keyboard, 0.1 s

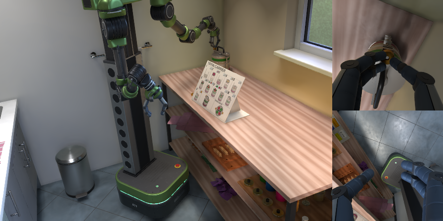R -124 751 1455, -1 100 0, -100 -1 3, 48, tips 0 -33 146, 12 32 146, -12 32 147. L 350 774 2661, 0 100 0, 84 0 55, 5, tips 0 12 146, 12 -11 146, -12 -9 146. Base. Camera 1762, -4 45 89, 100 9 0

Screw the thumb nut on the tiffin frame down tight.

L> s1 e10 z2 index 0 0 1 middle 0 -1 1
